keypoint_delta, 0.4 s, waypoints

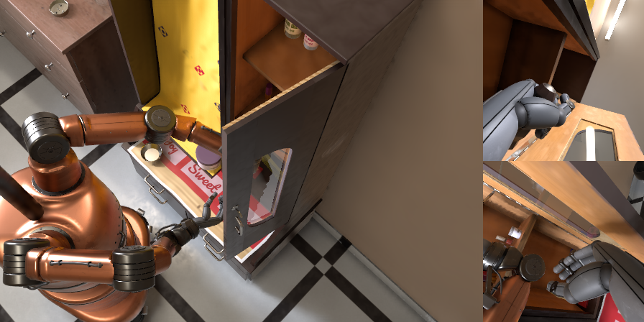R -28 1511 521, 28 -8 96, 86 46 -21, 13, tips 12 27 104, 18 52 105, 3 52 105, -11 53 103. L 56 1304 617, -21 -79 -58, -39 61 -69, 0, tips 28 -56 86, 19 -33 58, 4 -30 57, -6 -24 60. Camera 2425, 2 92 39, 100 -3 0

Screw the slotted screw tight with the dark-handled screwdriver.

R500500500t500500500i500500500m500500500r500500500 L510509514490480533495485533t499486487i500501493m500497496r500501499
